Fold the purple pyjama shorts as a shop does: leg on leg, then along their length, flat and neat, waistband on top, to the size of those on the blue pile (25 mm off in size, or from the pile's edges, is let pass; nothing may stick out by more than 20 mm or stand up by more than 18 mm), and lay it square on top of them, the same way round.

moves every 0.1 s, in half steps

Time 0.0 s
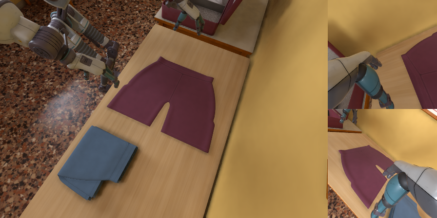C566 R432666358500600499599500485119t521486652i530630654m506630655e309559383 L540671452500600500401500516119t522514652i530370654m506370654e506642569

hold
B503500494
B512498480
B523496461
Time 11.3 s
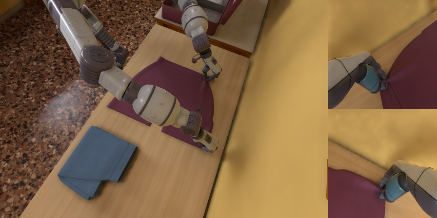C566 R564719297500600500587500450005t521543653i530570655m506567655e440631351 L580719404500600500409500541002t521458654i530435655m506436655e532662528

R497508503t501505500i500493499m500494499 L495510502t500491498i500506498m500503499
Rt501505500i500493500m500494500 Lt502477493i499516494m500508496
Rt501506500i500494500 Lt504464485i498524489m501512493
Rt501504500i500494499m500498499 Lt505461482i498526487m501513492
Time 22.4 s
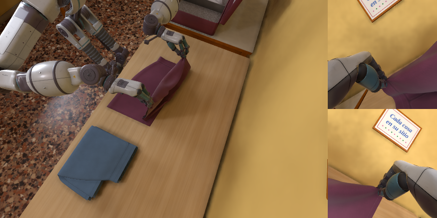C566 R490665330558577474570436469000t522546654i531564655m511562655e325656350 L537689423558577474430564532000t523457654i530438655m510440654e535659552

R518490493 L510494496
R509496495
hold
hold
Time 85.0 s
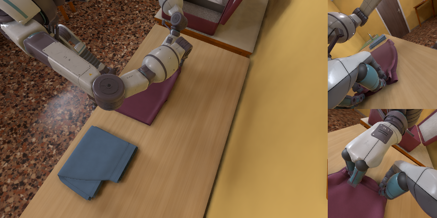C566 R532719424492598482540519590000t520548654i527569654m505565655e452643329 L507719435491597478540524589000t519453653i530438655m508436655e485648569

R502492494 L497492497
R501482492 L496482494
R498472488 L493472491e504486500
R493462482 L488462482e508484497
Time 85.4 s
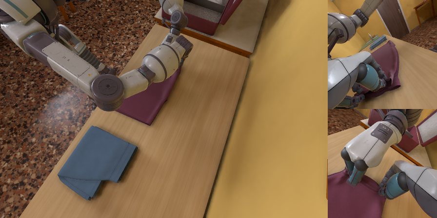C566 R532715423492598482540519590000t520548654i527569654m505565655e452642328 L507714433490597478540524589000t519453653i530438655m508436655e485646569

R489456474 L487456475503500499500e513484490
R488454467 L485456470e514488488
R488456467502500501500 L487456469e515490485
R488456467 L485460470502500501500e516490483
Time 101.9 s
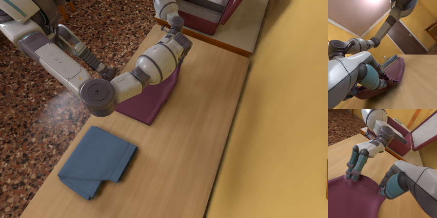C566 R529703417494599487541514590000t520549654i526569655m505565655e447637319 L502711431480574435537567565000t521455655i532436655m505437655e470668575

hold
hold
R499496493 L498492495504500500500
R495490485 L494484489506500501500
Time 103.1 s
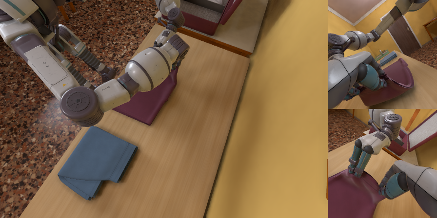C566 R523691401495599489541512591000t520549654i526569655m505565655e435631307 L497694418480586454535550579000t521455655i531435655m504437655e483659567

R482454455504500500500 L476448453518500493500t506457480
R483454454 L478450454518500493500e547468455
R483454454503500499500 L477450451517500492500e549468447
R483454454503500499500 L478452449517500492500e548470442
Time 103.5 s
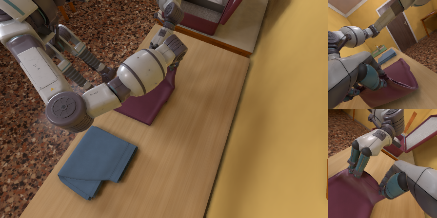C566 R519682393496600491541510591000t520549654i526569655m505565655e428629300 L493685409484592465538538584000t521455655i531435655m504437655e492653558

R483454454504500500500 L475452450517500492500e548468438
R484454452505502498500 L476452449518500493500e550466434
R481454453505500498500 L476450449518500493500e549464425
R482452451506500496500 L476450449518500493500e548458423
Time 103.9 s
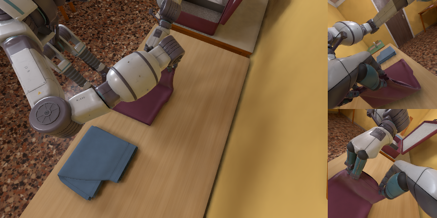C566 R515673384498600495541506591000t520549654i526569655m505565655e420626295 L489676399489597477540525588000t520455655i531435655m504437655e502647545

R480456450508500497500 L476448449519500491500e546454417
R481464448508500497500 L476452449519500491500e543452409
R479472443510500498500 L475460446519500491500
R477484440510500498500e442506469 L474470443519500491500
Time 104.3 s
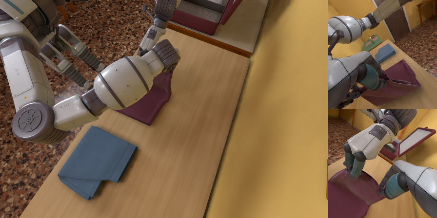C566 R511665374500600501541499591000t520549654i526570655m505565655e411626289 L485667390495599490541511591000t520455655i531435655m504437655e510638528

R475490437510500496500e437510469 L472480438519500491500
R475494435510500496500e436514471 L469484435518500493500
R475500437510502496500e438520476 L469490435517500492500
R477510440510502496500e441524479 L471500436514500493500
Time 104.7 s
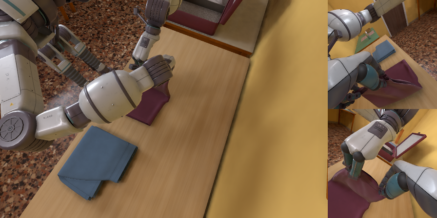C566 R506664362503600508541491591000t520549654i526570655m505565655e399629283 L479664378501600503541497591000t520455654i531435655m504437655e516631507

R479524443510500496500e445524481 L472512438511500494500
R479536443510500496500e444528483 L472526443511500494500
R480544446510500496500e445530486 L473536445511500494500
R481542446510500496500e448528489 L476538444510500496500
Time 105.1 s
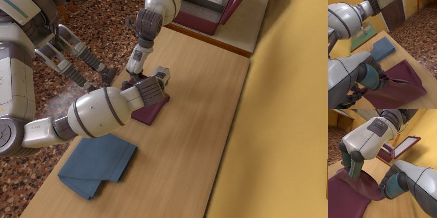C566 R502669352507599515540483590000t520549654i526570655m505565655e388634280 L475668366505599511541488591000t520455654i531435655m504437655e517627490

R479548448510500496500e452528490 L474546448510500496500
R481544448509500495500 L476544449509500495500
R482546451506500496500 L475544450507500494500
R483546454506500496500 L477544451506500496500
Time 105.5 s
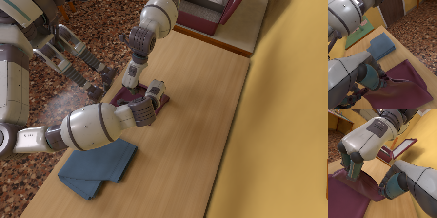C566 R497678342509597521540477589000t520549654i526570655m505566655e379639278 L470677356508598518540481590000t520455655i531435655m504437655e516629476

R483548454508502497500 L476546453506500496500
R483548454508502497500 L478546454505500498500
R482550455508500497500 L476548455505500498500e486508440
R482550455506500496500e472514499 L478550456506500496500e486510442
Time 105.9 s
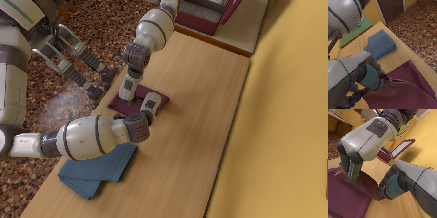C566 R494687334512596527539471587000t520549654i526570655m505566655e372644278 L466686347509597522540476589000t520455654i531436655m504437655e513632464

R483550454505500498500 L478548454504500495500e482512440
R483548454505500498500 L478548454503500497500
R484552456505500498500 L478548456503500497500
R483550458505502498500 L478550456
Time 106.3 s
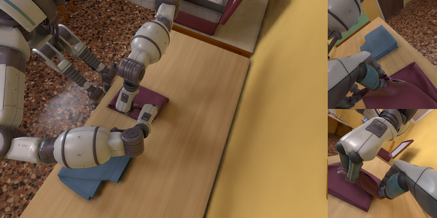C566 R490697325513594531538467586000t520549654i526570655m505566655e367647278 L463696338511596526539472588000t520455654i531436655m504437655e510635452

R483546458503502497500 L479548458503502499500
R484542461503500497500 L481544462503502499500
R488538467503500499500 L483538469503500499500
R491534475503500499500 L485532474501500498500e485508468
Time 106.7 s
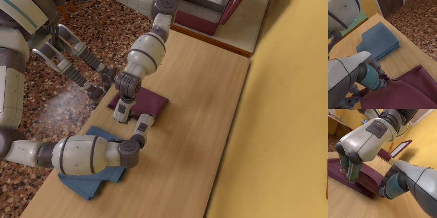C566 R487705318515593533538463585000t520549654i526570655m505566655e364650278 L459705331512595528539470587000t520455654i531436655m504437655e505640443

R495524481e496502500 L489524480501500498500
R495518485 L491516485
hold
R499506497 L494504498
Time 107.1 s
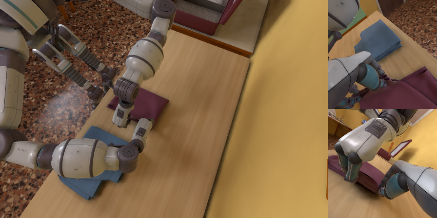C566 R486708315515593534538463585000t520549654i526570655m505566655e363651278 L458708328513595529539469587000t520455654i531436655m504437655e504640440

hold
hold
R501506498502500501500 L496504498
R500510496 L495508496
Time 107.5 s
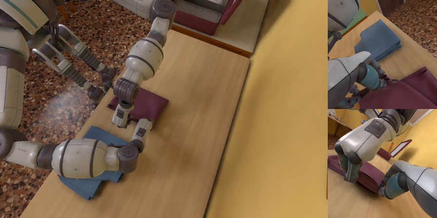C566 R486709315515593535538462585000t520549654i526570655m505566655e363651278 L458709327513595528539469587000t520455654i531436655m504437655e504640440

R499516493503502499500 L494514493503500499500
R498520490 L493518491
R495526487503500499500 L492522488503500499500
R495528485503500499500 L492526488503500499500
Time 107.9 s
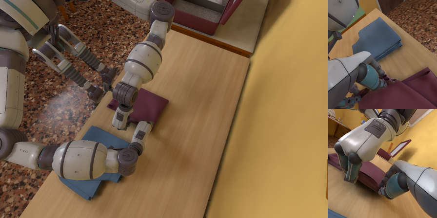C566 R485713313515592536538461584000t520549654i526570655m505566655e363653279 L457713326513594530538467586000t520455654i531436655m504437655e502642437

R497526488 L492524488
R498520490501500498500 L493522491
R499514493501500498500 L494514493
R499512493 L495512496503500499500
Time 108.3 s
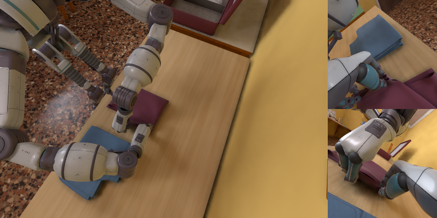C566 R484716311516591537537459583000t520549654i526570655m505566655e363655279 L457716324514594531538466586000t520455654i531436655m504437655e500644435

R500508496
hold
hold
hold
R502502501t506536483i503477489m502489493 L499500502t506460482i498524489m502511494
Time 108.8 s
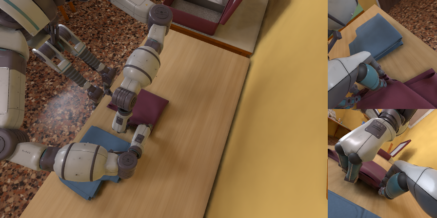C566 R484717311516591537537459583000t520549654i527570655m505566655e363655279 L457717324514594532538465586000t520455654i531436655m504437655e500644434

R504500502t504519491i503489494m501499496 L498498504t504477490i499509495m502500497
R505500504t500495498i501507499m500513499 L500498504t502501497i499488500m501485500
R504498506t499482500i496516501m499515500 L502498505t502514499i500481500m501484499
R504498506t500479501i497516501m500518501 L502498505t502517500i499480499m501482500
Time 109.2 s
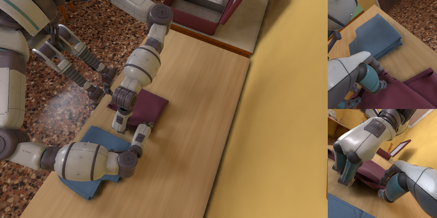C566 R485717311516591537537460583018t522540653i531579654m506578654e363655279 L457717325514594532538465586018t521460653i530422655m506423654e500644434

R501498507t500482501i499512501 L504498506t501517501i500486499m500487500
R501498507t500494500i499504500m500505500 L504496506t500506500i500496499m500494500
R502498505t500501500i500499500 L501498507t500501500m500499500
R502496505t500502500m500499500 L501498507t500498500
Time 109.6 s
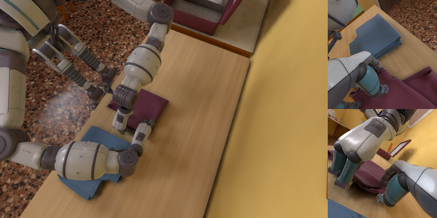C566 R485716313516591537537460583035t522530653i530585655m506586654e363655279 L457716326514594532538465586036t522470653i530414654m506414654e501644436

R502496505i500499500m500499500 L502498505
R502496505 L502496505m500501500
R502498505 L502496505
R500496500e499492497 L500496500
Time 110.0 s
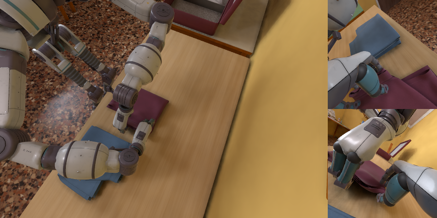C566 R486715314516591537537460583034t522531653i530585655m506585654e363655279 L458715327514594532538465586034t522469653i530414654m506415654e502644437

R497492492 L499492493
R495486485 L495488487
R492484483 L492482483e495486487
R491478481 L490476483e494484484
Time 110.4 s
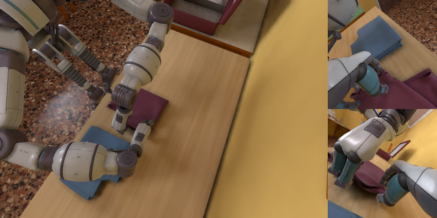C566 R484713311516591537537459583034t522531653i530585655m506585654e362653279 L457713324514594532538465586034t522469653i530414654m506415654e501643435

R490470478 L491470481e494482484
R492464479 L493464482e494480484
R492460483 L494458484e495476485
R495460487 L494456489e498476490
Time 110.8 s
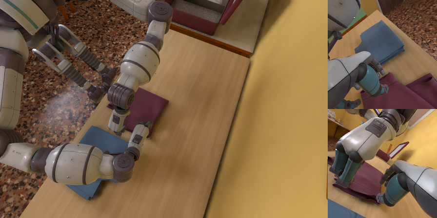C566 R483705307517591537537460583034t522531653i530585655m506585654e360650278 L455705321514594532538465586034t522469653i530414654m506415654e500638431

R497462492 L496462494e500480496
R500466496 L499466497e501482498
R498476499 L502474501e502486501
R500486500 Le502492501
